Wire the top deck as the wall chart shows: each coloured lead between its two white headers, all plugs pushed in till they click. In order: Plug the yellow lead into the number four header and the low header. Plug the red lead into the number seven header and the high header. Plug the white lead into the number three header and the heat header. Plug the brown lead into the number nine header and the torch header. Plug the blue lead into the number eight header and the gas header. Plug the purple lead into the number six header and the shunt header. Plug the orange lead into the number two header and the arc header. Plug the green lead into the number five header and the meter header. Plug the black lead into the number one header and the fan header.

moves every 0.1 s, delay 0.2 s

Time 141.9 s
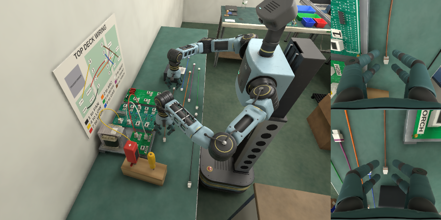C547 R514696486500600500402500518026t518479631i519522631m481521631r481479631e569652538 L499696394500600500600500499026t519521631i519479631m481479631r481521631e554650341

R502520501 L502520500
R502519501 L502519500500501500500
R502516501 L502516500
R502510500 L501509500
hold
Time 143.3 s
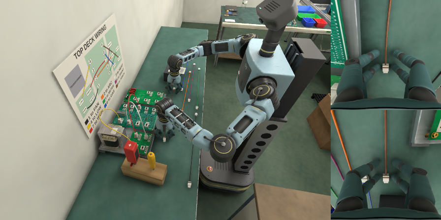C547 R514705485500600500402500518023t518481631i519520631m481520631r481481631e570656537 L500705394500600500600500497022t519519631i519481631m481481631r481519631e555652341

Rt500505500i500495500m500496500r500505500 Lt500494500i500504500m500505500r500495500
Rt500505500i500495500m500496500r500505500 Lt500494500i500504500m500505500r500495500
Rt500505500i500494500m500495500r500505500 Lt500494500i500504501m500501500r500499500
R500501501t500505500i500494500m500501500r500500499 Lt500494500i500504501
R500501501t500505500i500494500m500501500r500500499 Lt500495499i500505500m500500499r500500499
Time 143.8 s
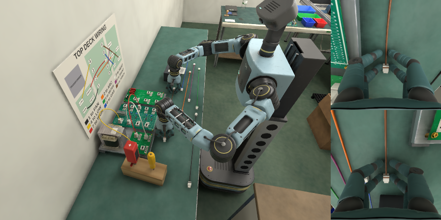C547 R514705485500600500402500518009t518488631i519514631m481515631r481486631e570656537 L500705394500600500600500497008t519510631i519486631m481486632r481514632e555652341

Rt500505500i500494500 Lt500494500i500506500
Rt500505500i500495500 Lt500494500i500506500
Rt500505500i500494500 Li500506500
Rt500506499i500493499r500499500 Li500508499
Ri500492499 Li500509498
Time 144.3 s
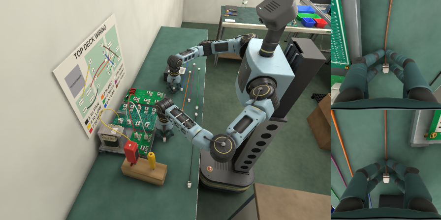C547 R514705485500600500402500518000t518494632i519509632m481516631r481486631e570656537 L500705394500600500600500497000t519504632i519490632m481485631r481515631e555652341

Rt500504498i500495498m500497499r500501500 Li500510498
Rt500515492i500477488m500480492r500519492 Lt500485492i500522489m500517493r500483493
Rt500526483i500463473m500465479r500534479 Lt500474483i500537474m500533481r500468481
Rt500532476i500455460m500458468r500542468 Lt500467474i500546459m500542468r500458468
Ri500456461 L502501500t500468475
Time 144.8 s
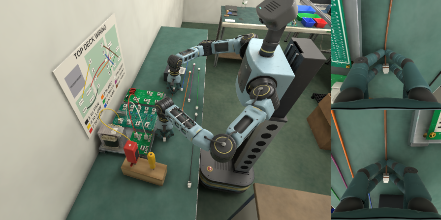C547 R514705486499600500402499518000t518496632i519508632m481513631r481487630e570656538 L499705394500600500600500498000t519503633i519492633m481487630r481513630e555652341

Li500544460r500460469
Lt500469476i500544461m500540469
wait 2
Lt500495494i500514490
Lt500514499i500492499
Lt500514500i500492499
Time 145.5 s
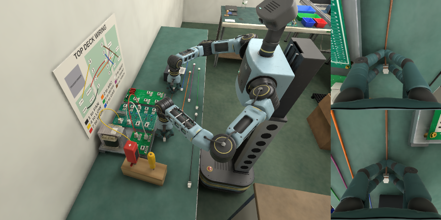C547 R514705486500600500402500518000t518497631i519507632m481513630r481489630e570656537 L500705394500600500600500497000t519503631i519493632m481488630r481512630e555652341

Li500490500
hold
Lt500503500
hold
hold
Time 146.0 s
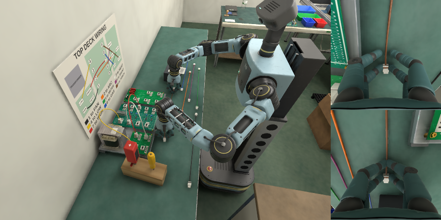C547 R514705486500600500402500518000t518497631i519507632m481513630r481489630e570656537 L500705394500600500600500497018t519517631i519483631m481488630r481512630e555652341

Lt500499500
Lt500499500
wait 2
Rt500502496i500486491
Rt500486501i500508499
hold
Ri500510501r500540469
Rt501494500
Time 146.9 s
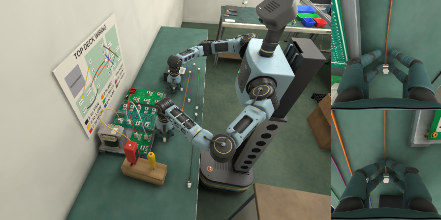C547 R514705486500600500402500518005t518488631i519510630m481513630r481489630e570656537 L500705394500600500600500497018t519517631i519483631m481488630r481512630e555652341

Rt501493500
hold
Rt500501500i500504500
Rt499504500i500505500
Rt499507500i500506500
